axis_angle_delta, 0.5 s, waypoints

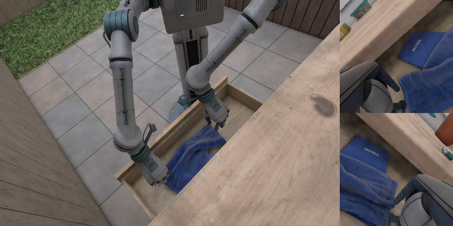R 691 -241 68, -7 -6 -100, 81 58 -9, 5, tips 15 30 122, 15 65 123, 6 36 87, -9 31 78, -18 32 70. L 534 -15 75, -8 -6 -100, -81 -58 10, 6, tips 15 -29 122, 15 -65 123, 6 -36 87, -8 -31 78, -18 -32 70. Camera 938 -114 799, -57 -8 -82, 12 98 -17

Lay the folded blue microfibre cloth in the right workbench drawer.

right position: 0.0 0.0 -0.8; rotation: 0.42 -0.91 0.02 1.6; gripper: 0.6; thumb: 0.0 -0.1 0.0; index: 0.0 0.1 0.0; middle: 0.0 0.0 0.0; ring: 0.0 0.0 0.0; little: 0.0 0.0 0.0
left position: -0.4 -0.2 -1.0; rotation: 0.59 -0.80 -0.01 1.1; gripper: 0.6; thumb: 0.0 0.0 -0.1; index: 0.0 0.0 0.0; middle: 0.0 0.0 0.0; ring: 0.0 0.0 0.0; little: 0.0 0.0 0.1
